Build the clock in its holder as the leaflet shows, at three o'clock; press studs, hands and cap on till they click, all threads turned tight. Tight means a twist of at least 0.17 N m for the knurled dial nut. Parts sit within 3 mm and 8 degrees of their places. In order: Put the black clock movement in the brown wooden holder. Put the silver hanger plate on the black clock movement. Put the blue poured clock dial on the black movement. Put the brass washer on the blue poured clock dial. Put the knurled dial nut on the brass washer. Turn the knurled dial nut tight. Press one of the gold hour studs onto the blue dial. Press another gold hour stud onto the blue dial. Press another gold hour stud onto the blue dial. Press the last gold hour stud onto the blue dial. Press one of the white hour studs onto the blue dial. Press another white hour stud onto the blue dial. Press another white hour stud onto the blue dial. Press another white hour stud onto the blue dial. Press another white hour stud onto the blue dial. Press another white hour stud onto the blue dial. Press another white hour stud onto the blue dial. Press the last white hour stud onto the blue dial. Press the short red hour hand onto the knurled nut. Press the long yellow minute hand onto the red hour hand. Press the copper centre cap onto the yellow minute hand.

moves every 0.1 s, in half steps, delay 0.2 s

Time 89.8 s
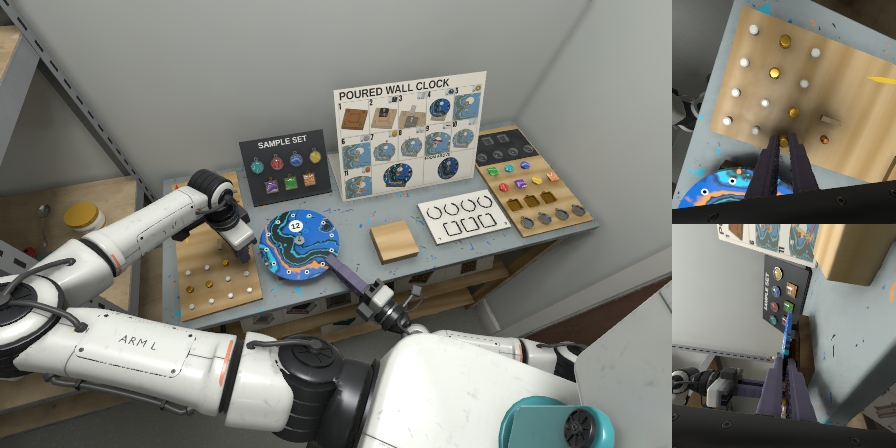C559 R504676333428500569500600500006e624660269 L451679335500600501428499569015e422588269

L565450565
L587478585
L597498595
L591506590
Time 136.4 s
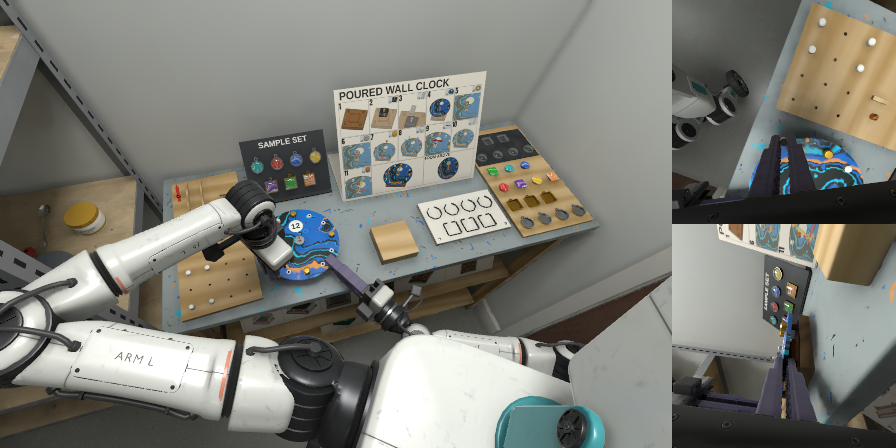C559 R504676333428500569500600500006e624662270 L477670322499600500428500569011e422593274

L506500503
L500500500
hold
L500502500
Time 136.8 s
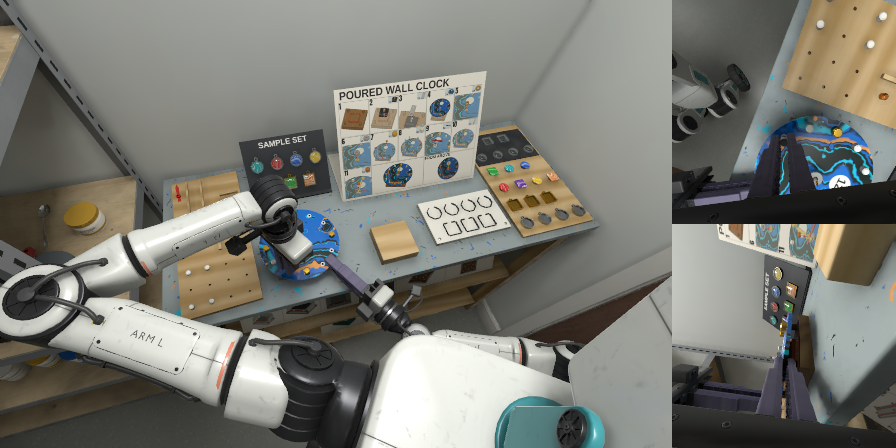C559 R504676333428500569500600500006e625661270 L481670323500600500427500569011e422596277

L500506500
L500514500
L500516500
L500514500
L500508500
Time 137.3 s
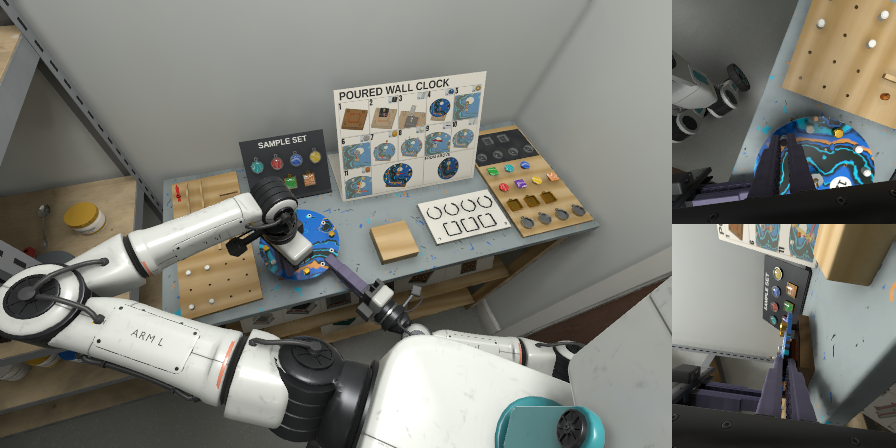C559 R504676333428500569500600500006e625662270 L481672323500600500427500569011e422596277

L500504500
hold
hold
L500506500
